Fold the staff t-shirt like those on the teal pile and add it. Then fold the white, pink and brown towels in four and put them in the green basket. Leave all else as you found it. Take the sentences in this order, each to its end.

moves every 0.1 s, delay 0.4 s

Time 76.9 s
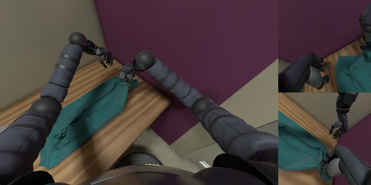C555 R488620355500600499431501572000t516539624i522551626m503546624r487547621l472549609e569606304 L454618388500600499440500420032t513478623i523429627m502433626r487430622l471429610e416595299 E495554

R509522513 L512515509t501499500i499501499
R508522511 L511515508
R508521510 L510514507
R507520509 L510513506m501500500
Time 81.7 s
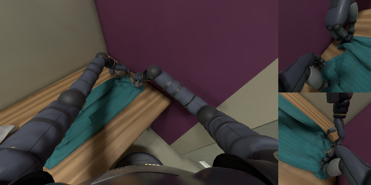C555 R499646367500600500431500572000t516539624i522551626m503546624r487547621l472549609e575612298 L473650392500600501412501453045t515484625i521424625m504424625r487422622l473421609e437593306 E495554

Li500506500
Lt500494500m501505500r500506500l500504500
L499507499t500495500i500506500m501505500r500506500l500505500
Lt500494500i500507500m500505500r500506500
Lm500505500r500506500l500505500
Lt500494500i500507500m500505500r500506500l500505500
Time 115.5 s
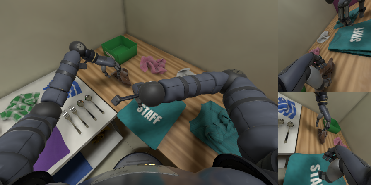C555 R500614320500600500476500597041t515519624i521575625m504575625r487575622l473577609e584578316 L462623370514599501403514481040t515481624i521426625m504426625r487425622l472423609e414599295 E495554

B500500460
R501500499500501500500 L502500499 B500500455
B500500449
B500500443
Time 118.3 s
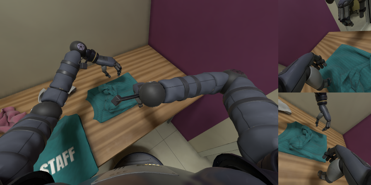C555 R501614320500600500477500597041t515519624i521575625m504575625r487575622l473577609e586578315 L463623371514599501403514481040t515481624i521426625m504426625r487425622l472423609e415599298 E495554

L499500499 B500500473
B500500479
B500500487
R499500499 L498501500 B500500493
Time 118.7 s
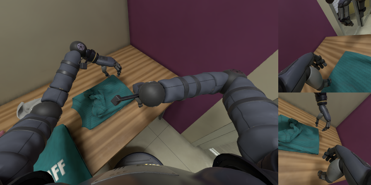C555 R500614320500600500477500597041t515519624i521575625m504575625r487575622l473577609e583578317 L463623371514599501403514481040t515481624i521426625m504426625r487425622l472423609e414599296 E495554

hold
R499501500 L499500500
hold
hold
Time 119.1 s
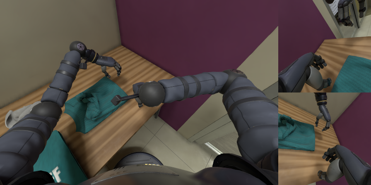C555 R500614320500600500477500597041t515519624i521575625m504575625r487575622l473577609e583578317 L462623371514599501403514481040t515481624i521426625m504426625r487425622l472423609e414599296 E495554

hold
E504500
E523500
E555500
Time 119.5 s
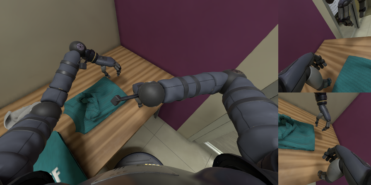C555 R500614320500600500477500597041t515519624i521575625m504575625r487575622l473577609e583578317 L462623371514599501403514481040t515481624i521426625m504426625r487425622l472423609e414599296 E495554

E587500
E608500
E610500
E591500
E558500
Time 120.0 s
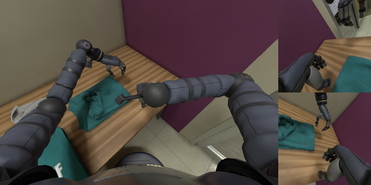C555 R511614319500600500490500599041t515519624i521575625m504575625r487575622l473577609e593578306 L480623374514599499401514493040t515481624i521426625m504426625r487425622l472423609e422599306 E503554

hold
hold
hold
hold
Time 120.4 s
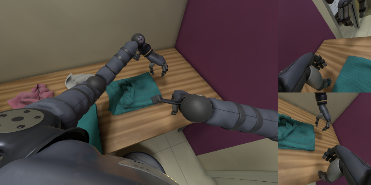C555 R547614307500600500533500594041t515519624i521575625m504575625r487575622l473577609e615578260 L542623370512599493408514536040t515481624i521426625m504426625r487425622l472423609e460599333 E528554

hold
hold
R500502507500502500500t500501500r500499500l500499500 L499501505500498501500i500499500r500501500l500501500
R500503514499505501500t501506500i500498500m500498500 L497501510501496502500t500495500i500502500m500501500
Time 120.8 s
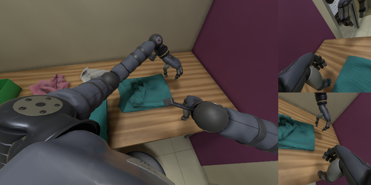C555 R551614304500600500539500592041t515519624i521575625m504575625r487575622l473577609e617578252 L550623367512599493410514541040t515481624i521426625m504426625r487425622l472423609e467599335 E531554

R500505519499507501500t500501500i501500500m500499500 L496502514501495503500t500499500i500501500
R500506521499507501500i500499500 L496503515501494504500t500494499i500503500m500502500
R500507523499508501500 L497503516501493504500t500502500i500500501m500501500
R501508524498509501500 L496504517502492504500
R501510526498510501500 L496505517502492505500i500499500m500499500
R500511526498511502500 L496506518502491506500
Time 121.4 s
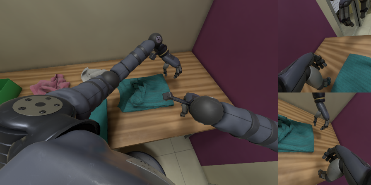C555 R551615310499600499546501589037t515522624i521574625m504573625r487574622l473576609e613579256 L549623372509599494407510536037t515478624i521427625m504426625r487426622l472424609e467597336 E531554

R500512526499512502500e485503514 L497507516502490506500
R501513525499513501500 L496508515502490505500
R501514523498513501500 L497509513502490505500
R500515521498512502500 L497510511502490506500
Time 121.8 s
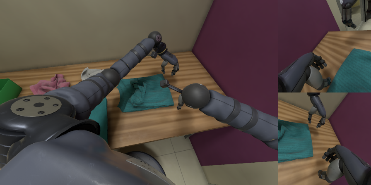C555 R552619321497600496558505582038t515520624i521573625m504573625r487574622l473576609e607582262 L547625379502600497403503525038t515480624i521427626m504427625r487426622l472424609e468594338 E531554

R500516519499511502500 L498511508502492506500
R500517518499510501500 L499511507502493504500
R500519516499509501500 L499513505501495503500
R500520515499508501500 L498515503500497502500
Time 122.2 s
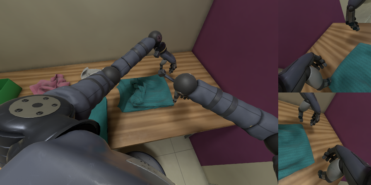C555 R552624330494600494570508571038t515520624i521573625m504573625r487574622l473576609e602583267 L545628385495600499401495512038t515480624i521427625m504426625r487426622l472424609e469593338 E531554

R500519512499507501500 L499516502500498502500
R500518508500506501500 L499516502500498502500
R501517504500504501500 L500514501
R501515501500502501500e498503499 L500513500500499500500
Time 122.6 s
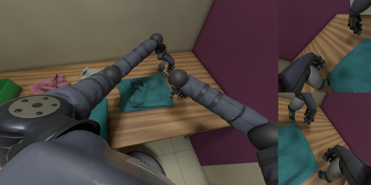C555 R552631338491599493580512559038t515520624i521573625m504573625r487574622l473576609e594586271 L544632388488599500401488501038t515480624i521427625m504426625r487426622l472424609e470593338 E531554

R500514500 L500512500
R500512500 L500512500
R500510499 L500510500
R500508500 L500509499
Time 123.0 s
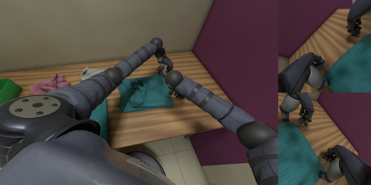C555 R552640342488599492585514551038t515520624i521573625m504573625r487574622l473576609e590589272 L544640389486599499401486499038t515480624i521426625m504426625r487426622l472424609e471594337 E531554

R500505500
L500502500
hold
hold
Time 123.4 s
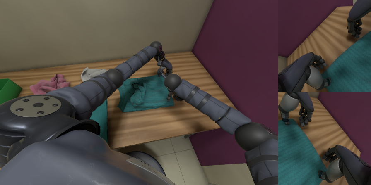C555 R552645342488599493585514551038t515520624i521573625m504573625r487574622l473576609e589591271 L544644389486599499401486498038t515480624i521426625m504426625r487426622l472424609e472596336 E531554

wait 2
R500501500 L500501500
R500504500 L500505500
R500508499 L499508499
R499509499 L499510499
R499508500 L499509500
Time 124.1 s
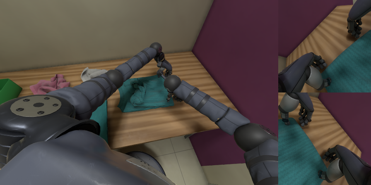C555 R552645342488599493585514551038t515520624i521573625m504573625r487574622l473576609e589591271 L544645389486599499401486498038t515480624i521426625m504426625r487426622l472424609e472596336 E531554

R499507500 L500507500
R500505500 L499505500
R500503500
Rt500501500 L499502500
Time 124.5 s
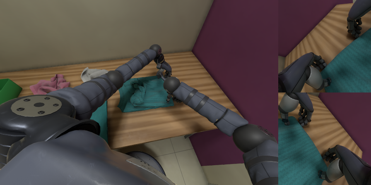C555 R551648342488599493585514551038t515520624i521573625m504573625r487574622l473576609e589592271 L544648389486599499401486498038t515480624i521427625m504426625r487426622l472424609e472597335 E531554

R499503499 L500503500
L500504500
R500503500 L500504500
R500503500 L499504500
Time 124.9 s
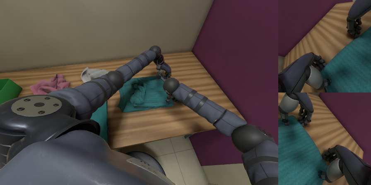C555 R551650342488599493585514551038t515520624i521573625m504573625r487574622l473576609e588593270 L544650389486599499401486498038t515480624i521426625m504426625r487426622l472424609e472597335 E531554

R500503500t501501500 L499505500
R500504500
L499506500t500499500
hold
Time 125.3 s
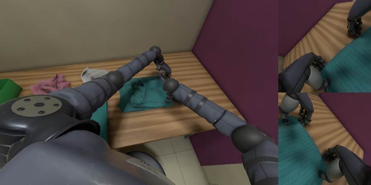C555 R551650342488599493585514551038t515520624i521573625m504573625r487574622l473576609e588594271 L544650389486599500401486498038t515480624i521427625m504426625r487426622l472424609e472597335 E531554

hold
R500504500t501505500i500496500m500495500r500495500l500495500 L498506501t501495500i500504500m500505500r500505500l500505500
R499505500t500505500
R498504499t500505500m500495500r500495500l500495500 L497506500t500495500m500505500r500505500l500505500
R498504499t500505500i500495500m500495500r500495500l500495500 L497506500t500495500i500504500m500505500r500506500l500505500
R498504499t500505500m500495500r500495500l500495500 L497506500t500495500i500504500m500505500l500505500
Rt500505500i500495500m500495500r500495500l500495500 L497505500t500495500i500504500m500505500r500506500l501505500
R499504499t501506500i500495500m500495500r500495500l500495500 L497505500t500494500i500504500m500505500r500506500l501505500
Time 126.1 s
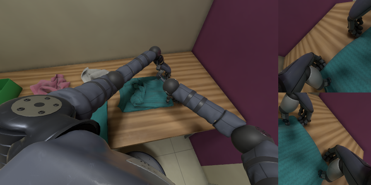C555 R551650342488599493585514551033t515522625i521571625m504569625r487570622l472571609e588594271 L544651390486599500401486498033t515479624i521430625m504431625r487430622l472428609e472597336 E531554

R498505499t501506500i500495500m500494500r500495500l500495500 L497506500i500505500m500505500r500506500l500505500
R498504499t500507500i500494500m500494500r500495500l500495500 L497506500t501494500i500505500m500506500r500506500l500505500
R498504499t500502499i500494499m500494499r500495500l500495500 L496506500t500493500i500505500m500506500r500506500l500505500
R498505499i500493499m500493499r500495500l500495500 L496506500t500492500i500506500m500506500r500506500l500505500
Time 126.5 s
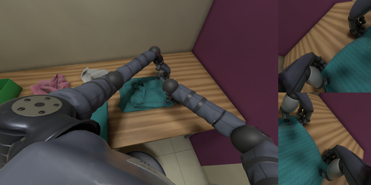C555 R550650342488599493585514551025t514525625i521567625m504564626r487564622l472566609e588594271 L543650389486599500401486498026t514476625i521433625m504436625r487436622l472434609e471598335 E531554

R498505499i500493500m500493499r500495500l500495500 L497506500t500498499i500506499m500506499r500506499l500505500
R498504499i500495500m500493499r500495500l500494500 L497506500i500507499m500507499r500506499l500505500
R497504499i500494500m501493499r500495500l500494500 L497506500i500506499m500506499r500506500l500505500
R497505499i500493499m501493499r500494500l501494500 L496505500i500505500m500506500r500505500l500505500
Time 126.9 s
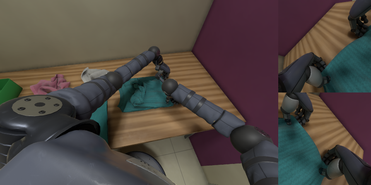C555 R550650341488599493585514551018t515528625i521562626m504559626r487558622l472559609e587594271 L542650389486599500401486498018t515472625i521437626m504441626r487443622l472440609e470598335 E531554

Ri500493499m500493499r500494500 Li500505500m500506500l500505500
Ri500492499 Li500505500m500506499
Ri500493499 Li500506499
Ri499493498 L498506501i500506499m501503499
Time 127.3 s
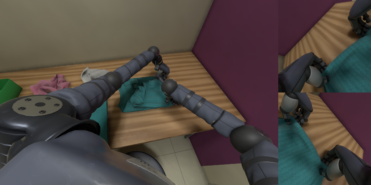C555 R549650341488599493585514551012t515527624i521557626m504553626r487552622l472552609e587594271 L541650389486599500401486498012t515473624i521444625m504447626r487450622l472446609e469598335 E531554

Rt501520495i498490496m501493497 Lt500494499i500502499
Rt503535487i498484492m502489494 Lt502478494i499510496m501507496
Rt505545480i498479489m502487493 Lt504463486i498518491m501511494
Lt505456480i498521489m501513493
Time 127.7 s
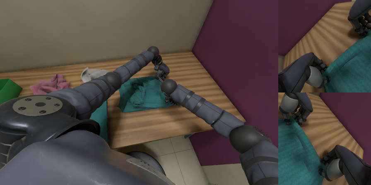C555 R549650341488599493585514551010t515525625i522552626m503549626r487547622l473549609e587594271 L541650389486599500401486498010t515474625i521448626m503451626r487453622l472451609e469599335 E531554

Ri499479489
Rt505541480i498476488
Rt505541480 Lt506460480i498523488m501514492
R499504500 L499504501t506459480
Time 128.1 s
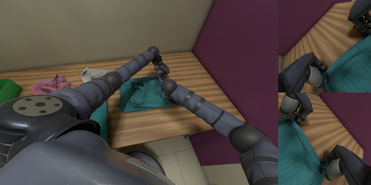C555 R549650341488599493585514551003t515530624i520549625m504548626r487547622l473549609e587594271 L541651389486599500401486498004t514470624i521451625m503452626r487452622l472451609e469599335 E531554

R499501500500500499500t505542479 L498502501500500499500
R498498500501500498500i497476487 L498499501
R497495500501500497500 L498495500500500498500
R497491500501500497500 L497491499500500497500i497524488
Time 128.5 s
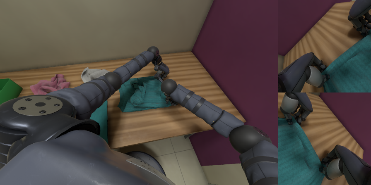C555 R549650341488599493585514551003t516531624i521550625m504549627r487547622l473549609e587594271 L541651389486599500401486498003t514468624i521450625m504451627r487452622l472451609e469599335 E531554

R496487500501500497500 L496488499500500497500
R496485500502500497500 L496486498500500496500
R495485500502500497500 L495484498500500496500t506459480
R494485499502500496500 L494485498500500496500
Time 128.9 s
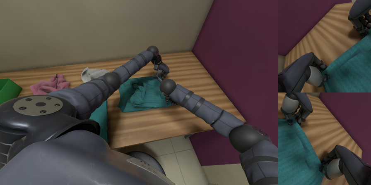C555 R548648340491599494585511551003t516532624i521551626m504549627r487547622l473549609e586593271 L540649388488599500401488498003t514468624i521449626m503450627r487452622l472451609e466599335 E531554

R493486499502500496500 L493486498500500496500
R493487499502500497500e497492506 L493487498500500496500
R494489499501500498500m502486491e498490507 L494488498500500497500
R495492499501500498500e498491506 L496492498500500498500
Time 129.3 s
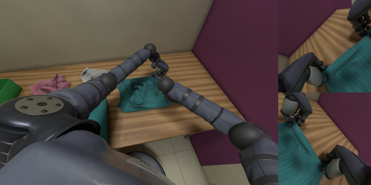C555 R546642341495600497586506551003t516532624i521551626m504550627r487547622l473549609e585591273 L539642388494600500400494498003t514468624i522450626m503450627r487452622l472451609e462600335 E531554

R497496500e499495503 L498496499
R499499500m503486492
hold
hold
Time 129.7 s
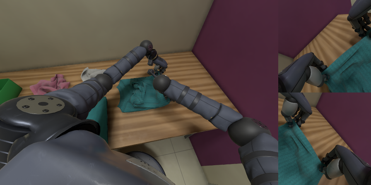C555 R544636340500600499586501551003t516532624i521551626m503550627r487547622l473549609e584588276 L536637387499600500400499498003t514468624i522450626m503450627r487452622l472451609e457601334 E531554

hold
hold
hold
hold
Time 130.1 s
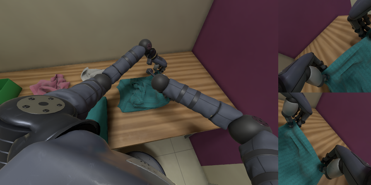C555 R543635340500600500586500552003t516533624i521551626m504550627r487547622l473549609e584587276 L536636387499600500400499498003t514468624i522450626m503450627r487452622l472451609e457601334 E531554

hold
R500501499
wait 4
R497496500 L496496499
R493491499e498490506 L492491499
R489486498e498482509 L488486498500500499500
R488483498e497479510 L487483497
R487481498e495477511 L485480498
R485480498e493477511 L484479498
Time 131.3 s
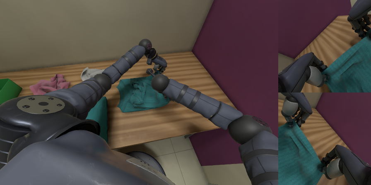C555 R542634340500600500586500551003t516533624i521551626m505550627r487547622l473549609e583586277 L534635387499600500400499498003t514468624i522450626m503450627r487452622l472451609e455601335 E531554

R485480498e493477510 L483479498
R485480498e492482508 L483479497
R486480498e493482507 L484480497
R487482498500500501500e493479507 L486482497
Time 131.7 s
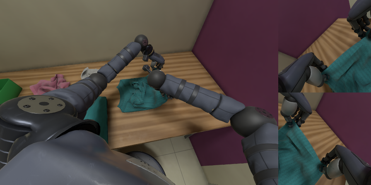C555 R537627339500600500586500551003t516533624i521551626m505550627r487547622l473549609e582576282 L529627386500600500400500498003t514468624i522450626m503450627r487452622l472451609e450599335 E531554

R489485498e494480506 L489485498499500500500
R492489498e495486504 L491488499
R496494499e497493502 L495494499
R499498500
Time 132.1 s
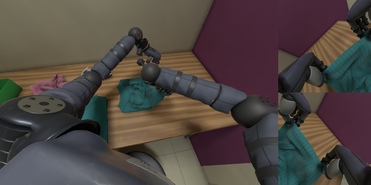C555 R531618338500600500586500552003t516533624i521551626m505550627r487547622l473549609e578567285 L522618385500600500400500498003t514468624i522450626m503450627r487452622l472451609e444597336 E531554

hold
hold
hold
hold
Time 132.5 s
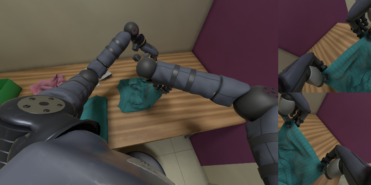C555 R528614338500600500586500552003t516533624i521551626m505550627r487547622l473549609e577564286 L519614384500600500400500498003t514468624i522450626m503450627r487452622l472451609e442596336 E531554

R500499500 L500498500
R500494500e500492500 L500493500e499493500
R500486500e500485500 L500487500e499486500
R500480499e500480500 L500480500e500480500
R500476498e500478500 L500475499e500478501
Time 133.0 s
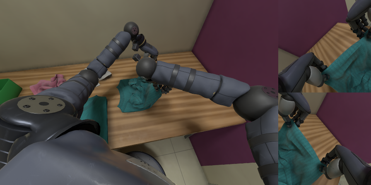C555 R528614338500600500586500552003t516533624i521551626m505550627r487547622l473549609e577564286 L519614384500600500400500498003t514468624i522450626m503450627r487452622l472451609e442596337 E531554

R500475499e500478500 L500475499e500478501
R500478500e500479500 L500479499e500480500
R500481500e500480500 L500481500e500480500
R500481500e500480500 L500481500e500480500
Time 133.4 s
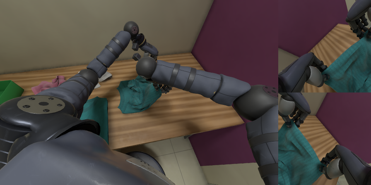C555 R528613338500600500586500552003t516533624i521551626m505550627r487547622l473549609e577562286 L519613384500600500400500498003t514468624i522450626m503450627r487452622l472451609e442594337 E531554

R500480500e500480500 L500480500e500480500
R500480499e500480500 L500480499e500480500
R500481499e500480500 L500480499e500480500
R500482499e500481500 L500482500e500480499
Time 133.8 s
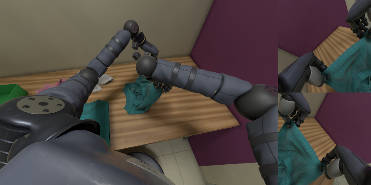C555 R528612338500600500586500552003t516533624i521551626m505550627r487547622l473549609e577562286 L519612384500600500400500498003t514468624i522450626m503450627r487452622l472451609e442594337 E531554

R500479500e500479500 L500480500e500479500
R500480500e500479500 L500480500e500479500
R500481500e500480500 L500481500e500480500
R500486499e500483500 L500485499e499482498
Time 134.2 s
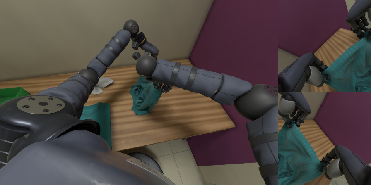C555 R528612338500600500586500552003t516533624i521551626m505550627r487547622l473549609e577562286 L519612384500600500400500498003t514468624i522450626m503450627r487452622l472451609e442594337 E531554

R500492499e500489500 L501492499e499488498
R501498500
hold
hold
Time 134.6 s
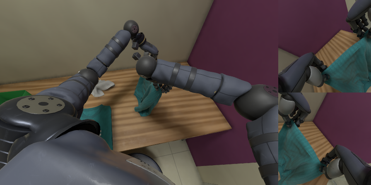C555 R528613338500600500586500552003t516533624i521551626m505550627r487547622l473549609e577562286 L519613384500600500400500498003t514468624i522450626m503450627r487452622l472451609e442594337 E531554

R500499500
hold
hold
R498496499501499499500 L497496500501499499500
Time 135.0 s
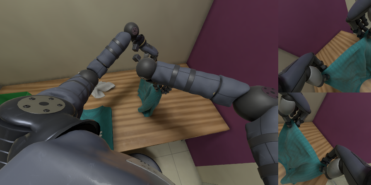C555 R528615338500600500586501552003t516533624i521551626m505550627r487547622l473549609e577564286 L519615384500600499400500498003t514468624i522450626m503450627r487452622l472451609e442596336 E531554

R494492499501498497500 L492492500501498498500
R491489500501498496500 L488488500501497497500
R489486500501497496500 L486486499501497496500
R490484500502497495500 L485484499501497495500
